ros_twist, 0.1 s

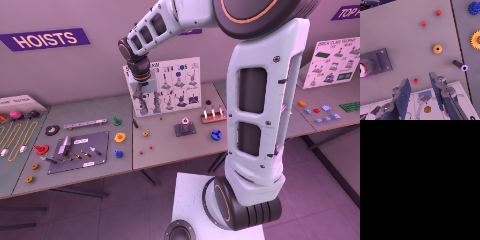R 372 322 1039, -1 0 -100, -31 95 0, 38. Camera -9 143 1520, 56 6 -83, 11 -99 0

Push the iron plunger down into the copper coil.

twist: {linear: {x: -0.014, y: 0.229, z: -0.093}, angular: {x: 0.00, y: 0.00, z: 0.00}}
gripper: {position: 0.038}
